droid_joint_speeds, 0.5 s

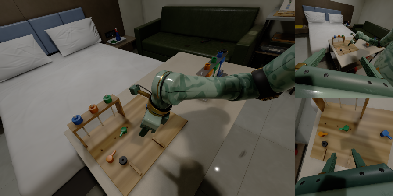R joints -10 28 9 120 50 -102 -120, 372 -405 114, 40 -16 -90, -39 -92 -1, 48. L joints 38 51 -25 125 -93 69 -54, 395 108 425, 14 -93 -35, -99 -13 -6, 110. Torso joints 433. Base. Camera 350 -117 509, -1 -74 -67, -99 12 -12

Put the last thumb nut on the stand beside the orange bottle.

[0.46, -0.12, -0.44, -0.43, -0.25, 0.20, -0.20, 0.56, 0.00, 0.00, 0.00, 0.00, 0.00, 0.00, 0.01, 0.00, 0.000, 0.000, 0.000, 0.000]
